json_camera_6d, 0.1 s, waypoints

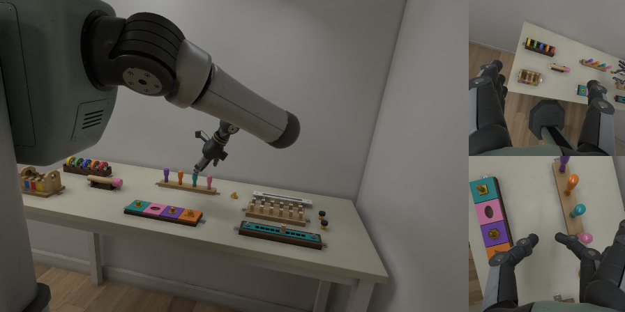R -137 55 1059, -53 73 44, 36 -28 89, 25, tips 0 -22 145, 23 102 129, 0 20 146, -23 99 133. L -734 -262 874, 17 56 81, 98 -13 -11, 126, tips 0 76 145, 23 -74 147, 0 -74 147, -23 -74 147. Base. Camera 520, 9 -95 -30
{"right": {"position": [-0.137, 0.055, 1.059], "rotation": [-0.771, -0.627, 0.115, 0.358, -0.276, 0.892], "gripper": 0.025, "thumb": [0.000, -0.022, 0.145], "index": [0.023, 0.102, 0.129], "middle": [0.000, 0.020, 0.146], "ring": [-0.023, 0.099, 0.133]}, "left": {"position": [-0.734, -0.262, 0.874], "rotation": [-0.045, -0.814, 0.579, 0.984, -0.134, -0.113], "gripper": 0.126, "thumb": [0.000, 0.076, 0.145], "index": [0.023, -0.074, 0.147], "middle": [0.000, -0.074, 0.147], "ring": [-0.023, -0.074, 0.147]}, "base": [0.000, 0.000, 0.000]}

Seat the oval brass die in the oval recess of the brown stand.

{"right": {"position": [-0.066, 0.032, 1.077], "rotation": [-0.797, -0.582, 0.163, 0.381, -0.274, 0.883], "gripper": 0.026, "thumb": [0.000, -0.023, 0.145], "index": [0.023, 0.102, 0.130], "middle": [0.000, 0.021, 0.146], "ring": [-0.023, 0.102, 0.130]}, "left": {"position": [-0.734, -0.262, 0.874], "rotation": [-0.044, -0.815, 0.578, 0.984, -0.134, -0.113], "gripper": 0.126, "thumb": [0.000, 0.076, 0.145], "index": [0.023, -0.074, 0.147], "middle": [0.000, -0.074, 0.147], "ring": [-0.023, -0.074, 0.147]}, "base": [0.000, 0.000, 0.001]}
